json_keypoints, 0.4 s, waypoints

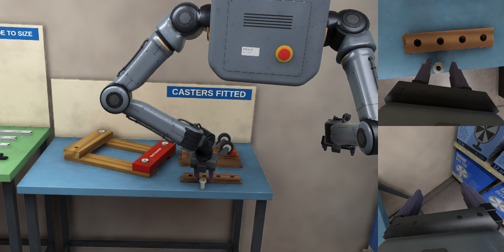R 315 -357 159, 71 -28 -65, -34 -94 4, 94. L 154 169 46, 37 -3 -93, -8 -100 0, 45. Base. Camera -1250 47 761, 93 13 -34, 15 -99 5
{"right": {"points": [230.5, -322.5, 237.1, 334.4, -303.0, 156.6, 295.8, -410.1, 161.5]}, "left": {"points": [108.7, 172.7, 156.8, 151.0, 136.5, 45.6, 156.3, 201.5, 45.6]}, "base": [0.0, 0.0, 0.000]}

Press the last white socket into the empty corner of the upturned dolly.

{"right": {"points": [230.7, -322.5, 237.2, 334.6, -302.9, 156.8, 296.0, -410.1, 161.6]}, "left": {"points": [111.7, 176.8, 157.2, 153.9, 140.5, 45.9, 159.3, 205.5, 45.9]}}
